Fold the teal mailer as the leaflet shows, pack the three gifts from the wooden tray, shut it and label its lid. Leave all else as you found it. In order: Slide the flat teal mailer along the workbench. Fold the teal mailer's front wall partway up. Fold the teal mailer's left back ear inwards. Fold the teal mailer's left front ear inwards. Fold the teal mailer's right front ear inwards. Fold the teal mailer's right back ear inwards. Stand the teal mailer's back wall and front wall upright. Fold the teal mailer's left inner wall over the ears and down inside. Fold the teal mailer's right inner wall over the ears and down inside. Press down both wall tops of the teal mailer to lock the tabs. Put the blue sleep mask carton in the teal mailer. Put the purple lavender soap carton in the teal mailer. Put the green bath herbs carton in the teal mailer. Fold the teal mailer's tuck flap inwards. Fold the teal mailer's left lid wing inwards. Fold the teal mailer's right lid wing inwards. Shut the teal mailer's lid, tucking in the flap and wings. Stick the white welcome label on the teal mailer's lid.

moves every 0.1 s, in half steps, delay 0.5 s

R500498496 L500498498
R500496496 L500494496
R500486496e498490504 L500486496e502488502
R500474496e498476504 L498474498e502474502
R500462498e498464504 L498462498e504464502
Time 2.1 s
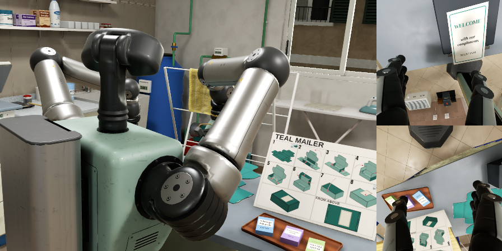C514 R529597533500600500431500572126t500425645i523574647m500574647r477574647e548515459 L452624583500600500569500427126t500576645i523426647m500426647r477426647e387527554

R498454496e496460504 L500452496e502458500
R498448496e494458501 L500446496e502454498
R500452496e496460504 L500452496e504458500
R500458496e498462504 L500458498e504460502
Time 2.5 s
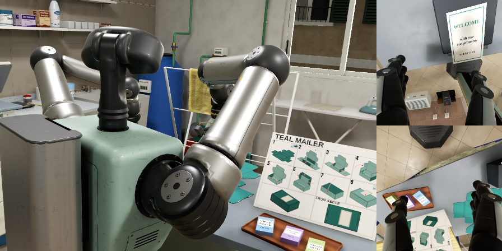C514 R529594533500600500431500572126t500425645i523574647m500574647r477574647e548512459 L452621583500600500569500427126t500576645i523426647m500426647r477426647e387524554

R500460498e498462504 L500460498e504460502
R500458498e498460504 L498456498e502458502
R500456496e498460504 L498456496e502458502
R498456496e498460504 L500456496e504458502
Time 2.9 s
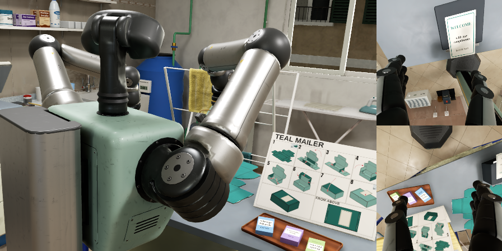C514 R529584533500600500431500572126t500425645i523574647m500574647r477574647e547502459 L452611582500600500569500427126t500576645i523426647m500426647r477426647e387515554

R500458496e498462504 L500458496e504458502
R500458496e498462504 L500458496e504458502
R500460496e500462504 L500460496e504462502
R500460496e498462504 L500458498e502460502
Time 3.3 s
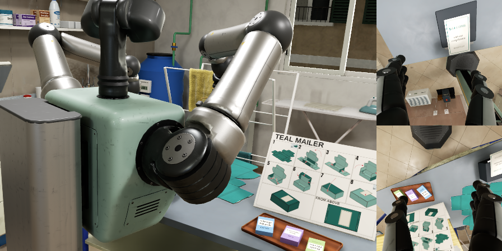C514 R529575533500600500431500572126t500425645i523574647m500574647r477574647e547493459 L452602583500600500569500427126t500576645i523426647m500426647r477426647e387506554

R500460496e498462504 L498458498e502460502
R498458496e498462504 L498456496e502460502
R498458496e498462504 L500458496e504460502
R500464496e499464506 L500464496e506462505
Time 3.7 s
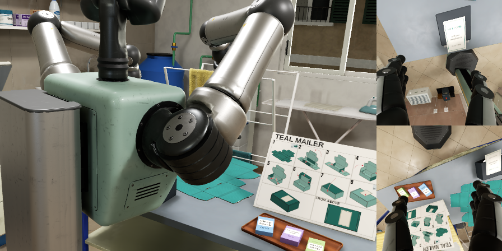C514 R529566533500600500431500572126t500425645i523574647m500574647r477574647e547484459 L452593582500600500569500427126t500576645i523426647m500426647r477426647e387497554

R500476496e503472506 L500476496e505470507
Re501486506 Le503484506
hold
hold
